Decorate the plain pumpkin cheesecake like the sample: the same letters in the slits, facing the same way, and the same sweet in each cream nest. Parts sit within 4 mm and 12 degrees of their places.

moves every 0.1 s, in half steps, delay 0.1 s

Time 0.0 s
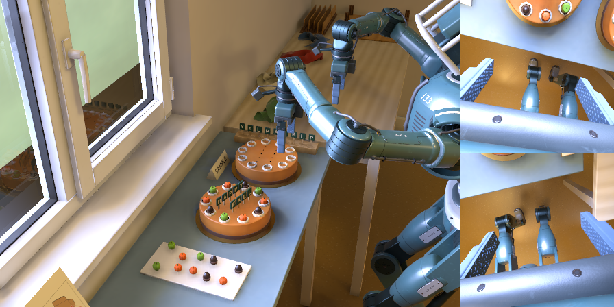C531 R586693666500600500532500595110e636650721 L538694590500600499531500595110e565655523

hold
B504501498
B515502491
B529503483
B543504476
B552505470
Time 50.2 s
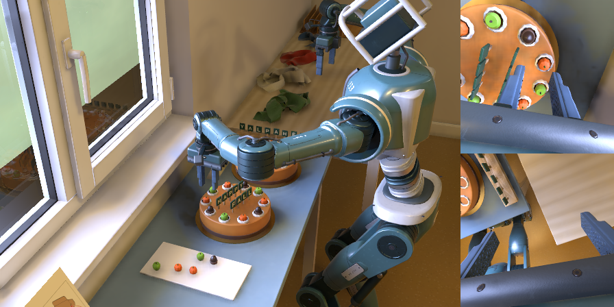C531 R585693724500600500550500586110e653662744 L479735590500600500411500545034e515670526

L442500405498498501500
L442500405498498501500
L442500405
L440500405500498500500
L440502404498496501500
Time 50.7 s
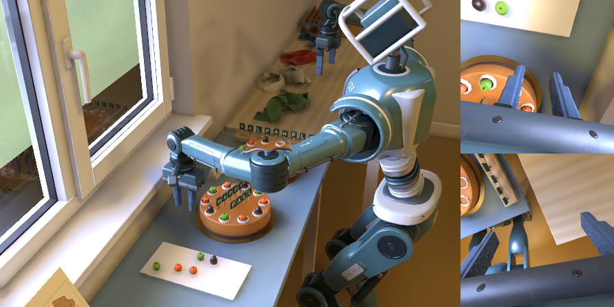C531 R585693724500600500550500586110e653662744 L463735564501600500410500543034e521672518

L443506407
L444520410499498503500
Re500500500 L449540417501498502500e489504511
L459566437
L473580459
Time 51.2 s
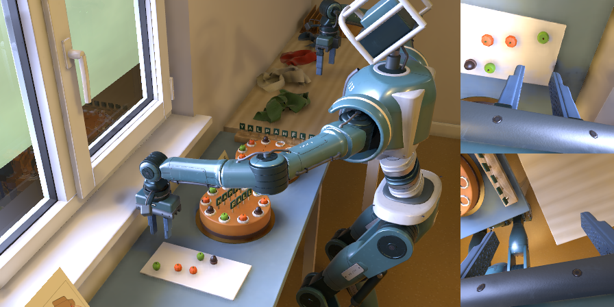C531 R585693724500600500550500586110e653662743 L450741543500600500409500541034e520673519

L487572479498498501500
L495550493
L498526501
hold
hold
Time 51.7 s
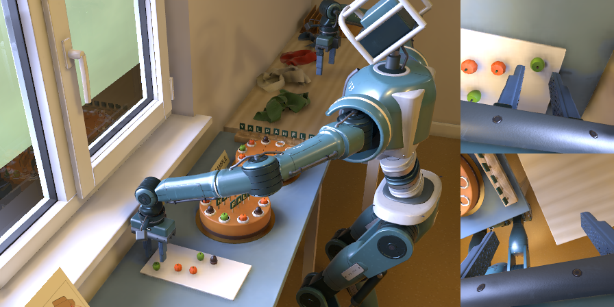C531 R585693724500600500550500586110e653662744 L448755539500600500409500541034e517677523

hold
hold
L499516496
L500534494
L500538496
L499530498
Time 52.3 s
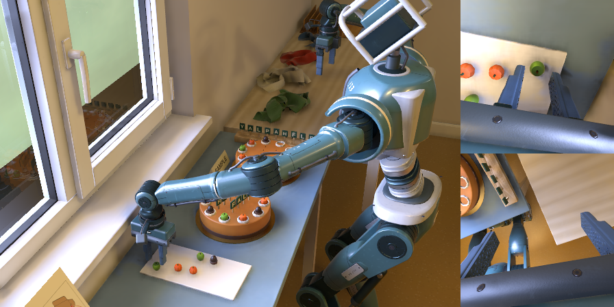C531 R585693724500600500550500586110e653662744 L448759538500600500409500541034e517679524

L500516500
L500504500
hold
L500500500500500500485
hold
hold
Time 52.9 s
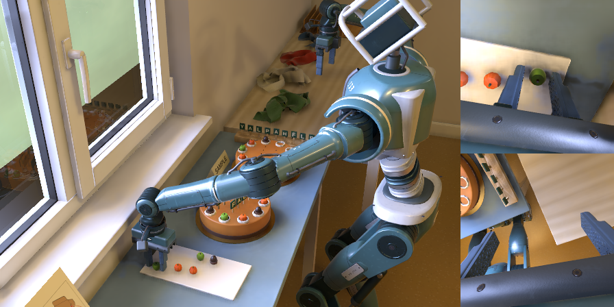C531 R585693724500600500550500586110e653662744 L448763538500600500409500541034e516680525

hold
L500498500
L500482500
L500460500500500500497
L504430505
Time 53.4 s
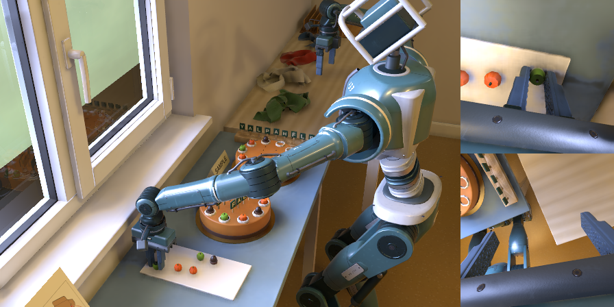C531 R585693724500600500550500586110e653662744 L448761538500600500409500541021e516680524

L510410515
L525406531
L539416549
L551438568
L558460580
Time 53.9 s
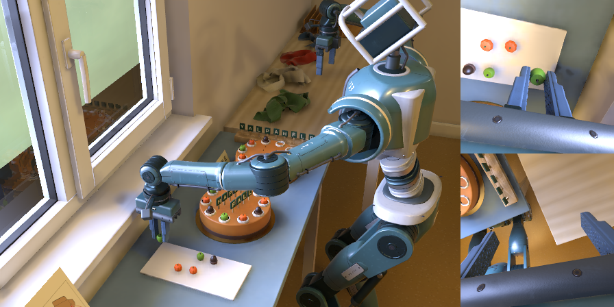C531 R585693724500600500550500586110e653662744 L454738546499600500409500541021e522673516

L565480586e508490493
L566492588e503488501
L566500590
L567502592
L569500591
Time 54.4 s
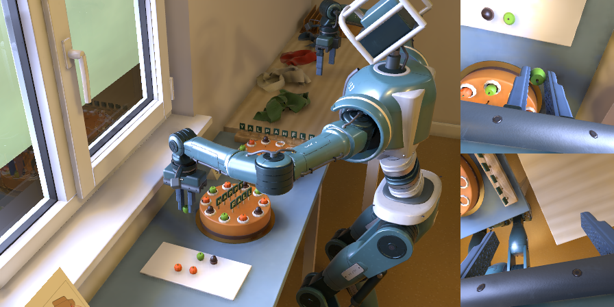C531 R585693724500600500550500586110e653663743 L469734567499600499409500541021e523671516

L568500589
L568502589
L567502592
L567500592e467488546
L566500590e464488555
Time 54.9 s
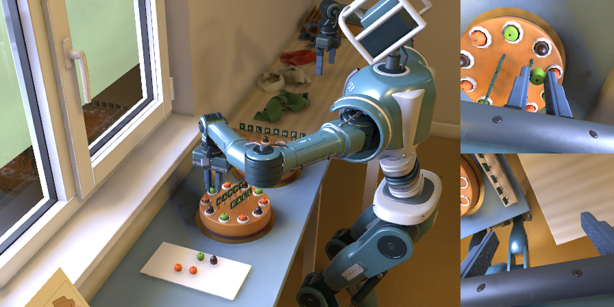C531 R585693724500600500550500586110e653662744 L488734592499600499409500541021e517671524

L568500589e463490564
L568500589e463492575
L566500590e466492581
L566500590e469494588
L568500589e474492590
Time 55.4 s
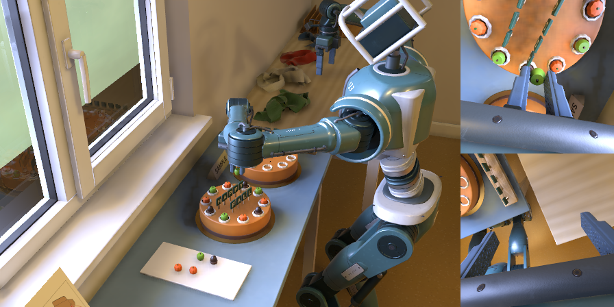C531 R585693724500600500550500586110e653662743 L507734618499600499409500541021e505667547

L566500590
L566504590
L564512584
L554536571
L540558555
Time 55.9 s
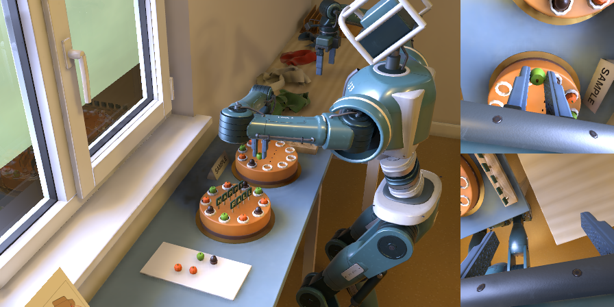C531 R585693724500600500550500586110e653663744 L523735640499600499409500541021e502667570

L523560530
L508546510
L501524502502500499500
hold
hold
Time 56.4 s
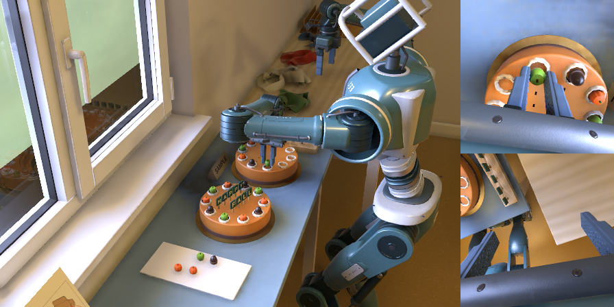C531 R585693724500600500550500586110e653663744 L529747647500600500409500541021e503674580

L500500500
L500502500
L500508500
L500512500
L500512500
L500508500
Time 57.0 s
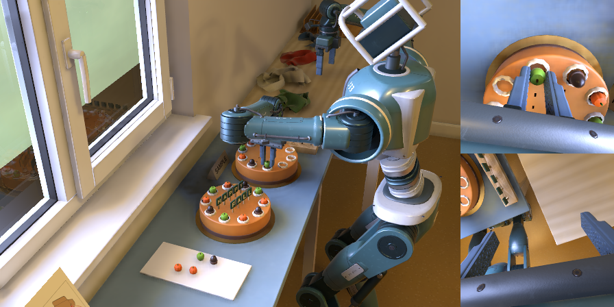C531 R585693724500600500550500586110e653663744 L529749647500600500409500541021e503676580

L500504500
L500502500500500500511
hold
hold
hold
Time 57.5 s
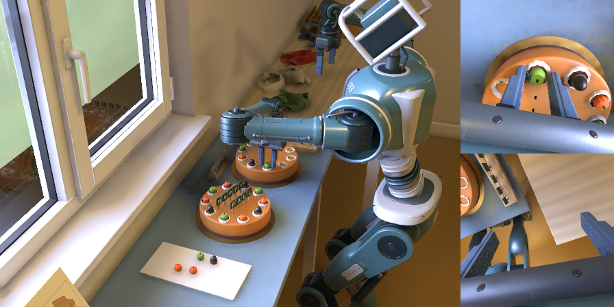C531 R585693724500600500550500586110e653663743 L529750647500600500409500541032e503676580

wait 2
L499482498
L497462493
L487446473500502500500e497462465
L476440451
L464448428500506500500
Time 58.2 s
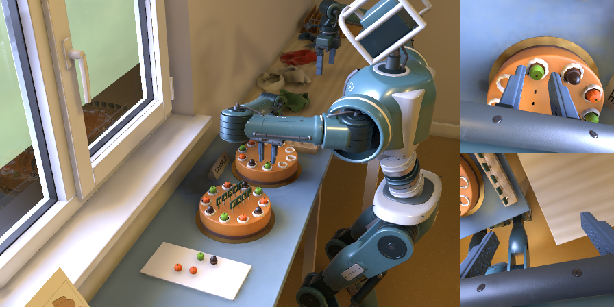C531 R585693724500600500550500586110e653662744 L527741644500600500409500542032e502669573

L456468412499510498500
L452486407497510499500
L451496405498510501500
L453500405500510500500
L452500403500512500500
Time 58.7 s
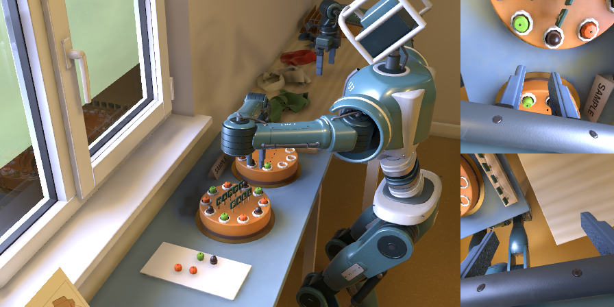C531 R585693724500600500550500586110e653662743 L516735622500600500412500548032e505668550

L452500403498512501500e544502400
L451500405498510501500e547502414
L451500405498510501500e551508419
L452500403500510500500e556510426
L452500403500510500500
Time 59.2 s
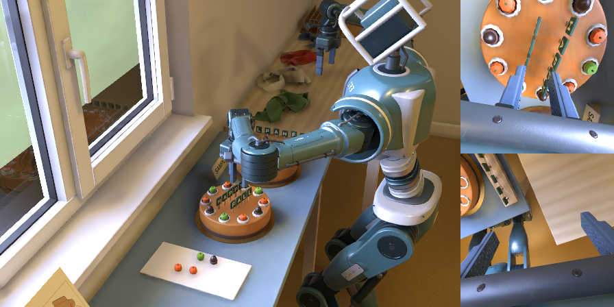C531 R585693724500600500550500586110e653663744 L504735596500600500418500557032e517670524

L451500405498512501500
L450500404498512501500
L451500405500510500500
L453500405498510501500
L452500403498512501500
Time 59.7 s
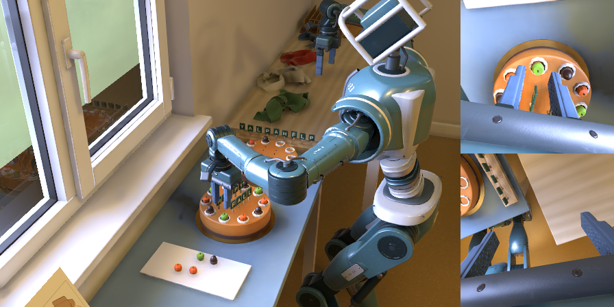C531 R585693724500600500550500586110e653663744 L491735570501600501424500565032e532673508

L450502404499512503500
L451508405501510502500
L455524410500510500500
L459544420498512501500
L469566439498510501500
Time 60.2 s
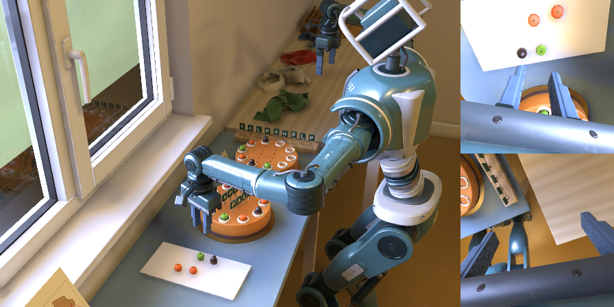C531 R585693724500600500550500586110e653663744 L478738545500600501430500572032e540675503

L480580461498508501500
L490568480
L495548493
L499524498
hold
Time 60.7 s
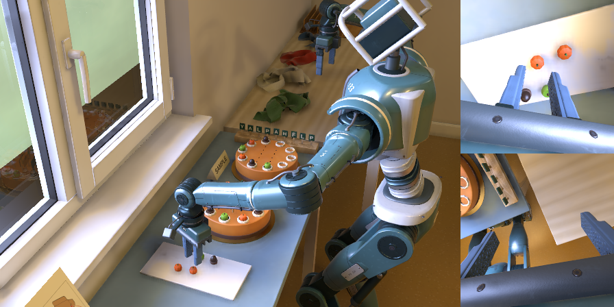C531 R585693724500600500550500586110e653663744 L473754535500600500435500576032e537676504

hold
hold
L498516501
L497534497
L499538496
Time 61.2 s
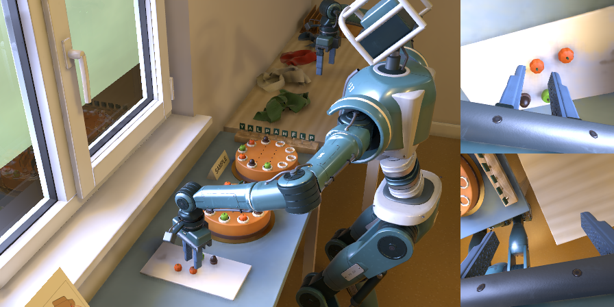C531 R585693724500600500550500586110e653663743 L473758535500600500435500576032e537676504

L499530498
L500516500
hold
L500500500
L500500500500500500487
hold
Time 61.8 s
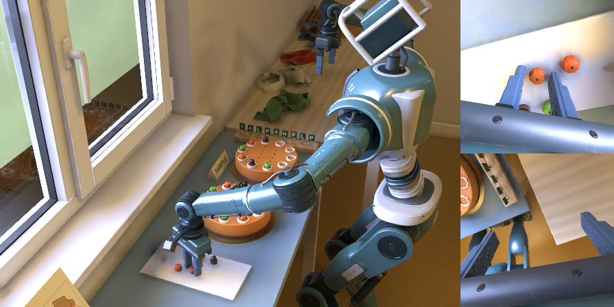C531 R585693724500600500550500586110e653663743 L473763534500600500435500576032e535677506

hold
hold
L500496500
L500482500500500500497
L501460502
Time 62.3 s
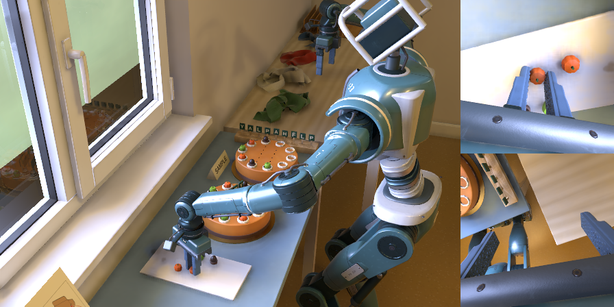C531 R585693724500600500550500586110e653663743 L473763534500600500435500576021e535677506

L503432507
L509412516
L520410533
L531416554
L541436574
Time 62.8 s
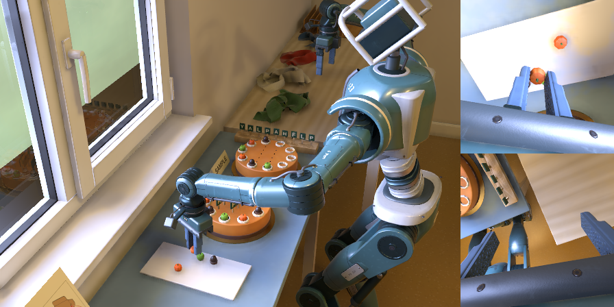C531 R585693724500600500550500586110e653663744 L476742540500600500435500576021e540675502

L548460586
L553480595
L554492597
L556498596e466492522
Re501496497 L556500596e460486529
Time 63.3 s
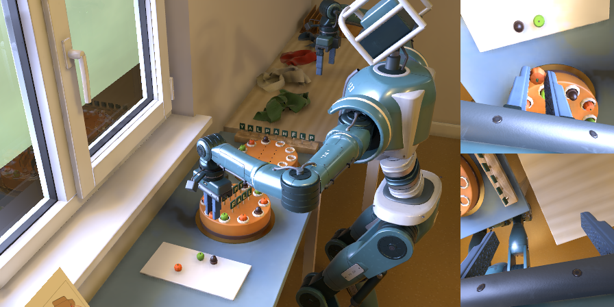C531 R585693724500600500550500586110e653663744 L488734561499600499435500576021e536675505

L557502598
L555500599
L556502596
L557500593
L558500595e441484573
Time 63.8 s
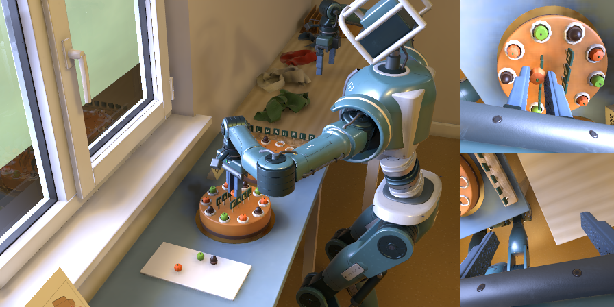C531 R585693724500600500550500586110e653662743 L503734587499600499435500576021e523671516

L559500597e441482584
L555500594e447482593
L557500593
L558500595502500499500
L560500595
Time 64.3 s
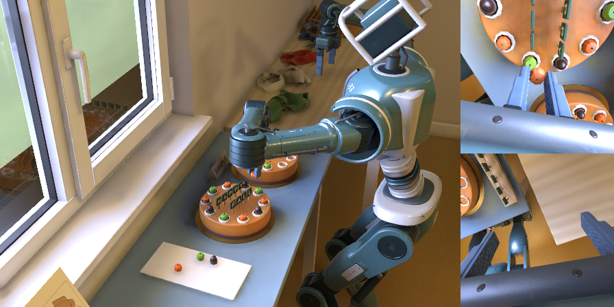C531 R585693724500600500550500586110e653662743 L520734616499600499435500576021e506667547

L559500593
L559500593e486492616
L559504593
L556510592
L549536577
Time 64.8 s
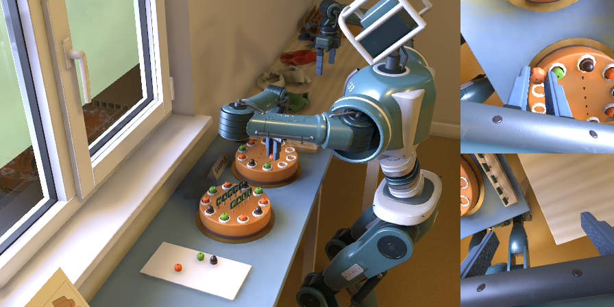C531 R585693724500600500550500586110e653662743 L536735641500600499435500576021e503667579

L536558557
L521558530
L507544512
L501524502
hold
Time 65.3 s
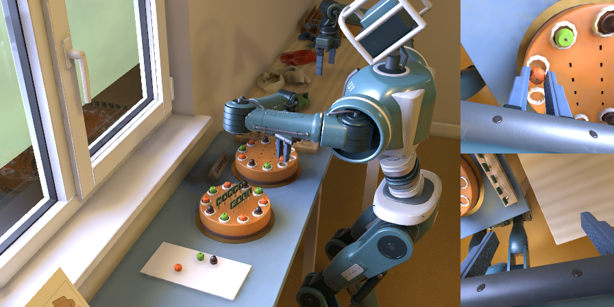C531 R585693724500600500550500586110e653662743 L542747652500600500435500576021e505674590

hold
hold
L499508498
L497514499
L498514501
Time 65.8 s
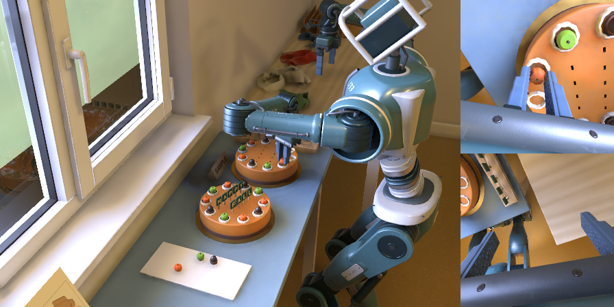C531 R585693724500600500550500586110e653662743 L542749651500600500435500576021e505674590

L500508500
hold
L500502500500500500510
hold
hold
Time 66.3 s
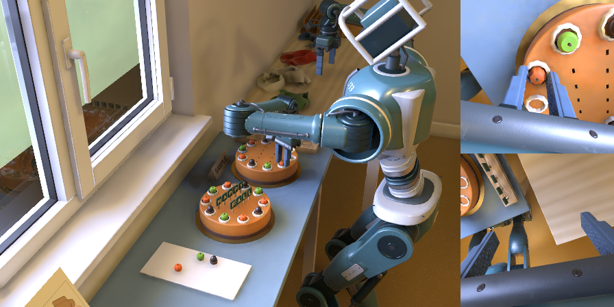C531 R585693724500600500550500586110e653662743 L542750651500600500435500576031e505676590

hold
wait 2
L499480498
L494460491500500500503
L481444473
L465438450499502498500
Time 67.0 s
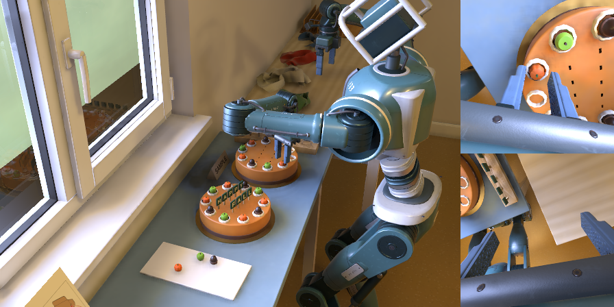C531 R585693724500600500550500586110e653662743 L541745650500600500435500576034e504673589

L450450430499506498500e489466408
Re498502501 L440470416500508500500e494474390
L437486409500510500500
L440496405498510501500
L440500404498510501500
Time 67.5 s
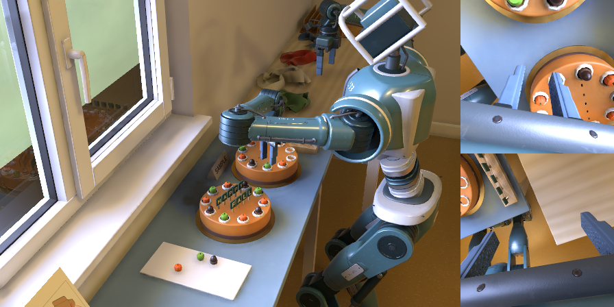C531 R585693724500600500550500586110e653663744 L527735629500600501440500580034e502666563

L442502405498508501500
L441500403500508500500
L445500401500510500500
L447500401498510501500
L448500402498510501500
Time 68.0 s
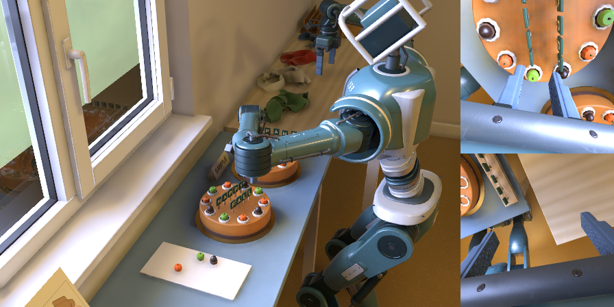C531 R585693724500600500550500586110e653663744 L512735603500600501447500585034e512669531

L449500400498508501500
L452500398498508501500
L454500396500510500500
L454500398500510500500
L456502397498510501500
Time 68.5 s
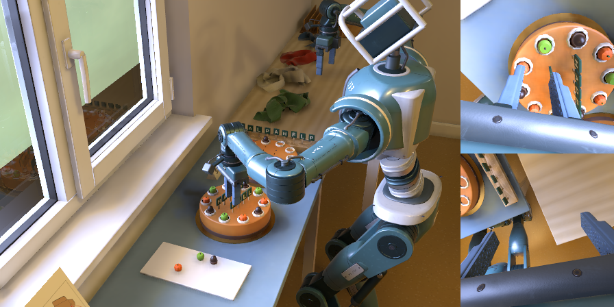C531 R585693724500600500550500586110e653663744 L499735575501600501454500589034e529673510

L458506396498510501500
L462520401498510501500
L466540410499510503500e539510480
L473566429499508503500e524510490
L482580451500506500500e506506500
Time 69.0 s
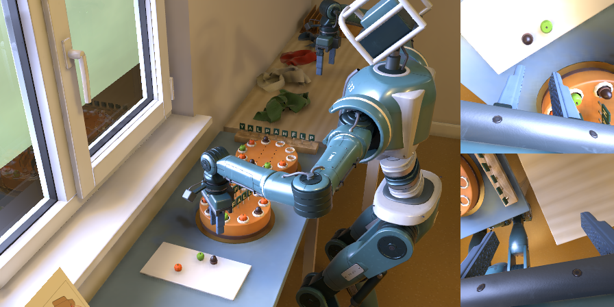C531 R585693724500600500550500586110e653663744 L489742549500600500462500593034e543676500

L492570475
L497550493
L500526500
hold
hold
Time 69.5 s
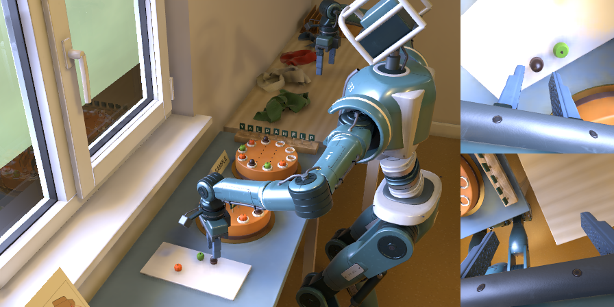C531 R585693724500600500550500586110e653663744 L487755545500600500464500593034e543676501

hold
hold
L497518499
L496534495
L496538495
L499530498
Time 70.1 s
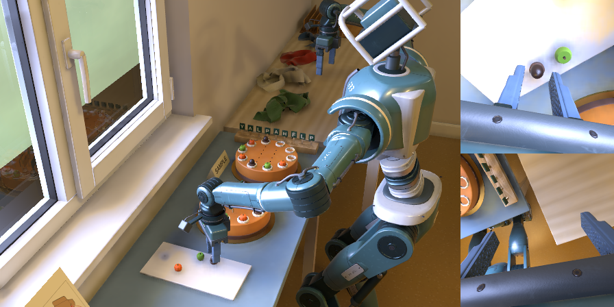C531 R585693724500600500550500586110e653663744 L487761544500600500464500593034e541676502

L500516500
hold
hold
L500500500500500500485
hold
hold
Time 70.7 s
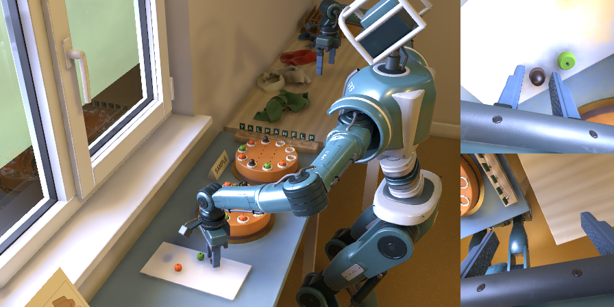C531 R585693724500600500550500586110e653663744 L487763544500600500464500593027e540676502

hold
L500498500
L500482500
L501460502
L503432507
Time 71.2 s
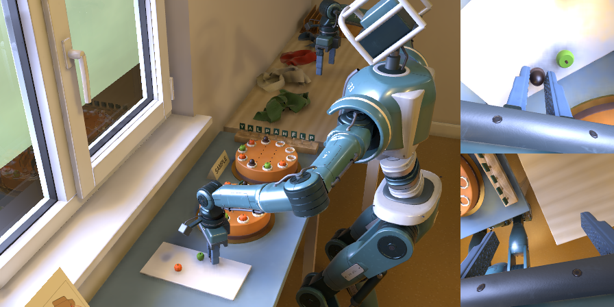C531 R585693724500600500550500586110e653663744 L487760544500600500464500593021e541676502

L507412517
L512408536
L520418559
L528438579
L536458593
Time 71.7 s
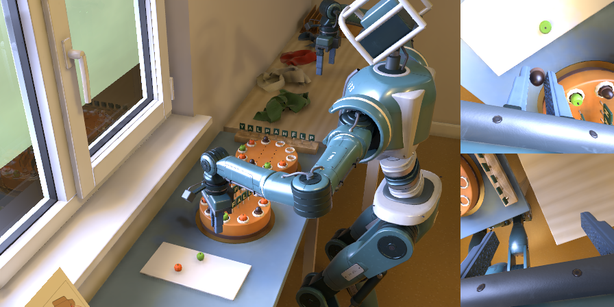C531 R585693724500600500550500586110e653663744 L490738554500600500464500593021e543676501

L540478598
L540492600e443488540
Re504496499 L542498604e436480550
L544500603
L547500600
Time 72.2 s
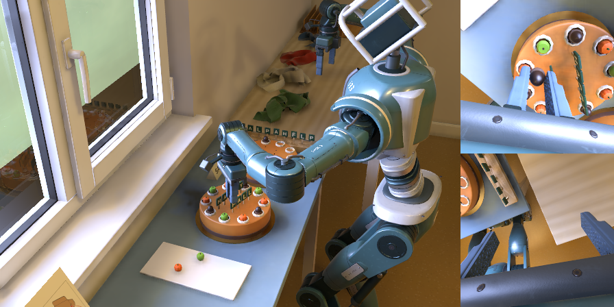C531 R585693724500600500550500586110e653662743 L501734581500600500464500593021e529672510

L550502598
L549500601
L551500600e441484593
L552500598e447484599
L554500597e455484607
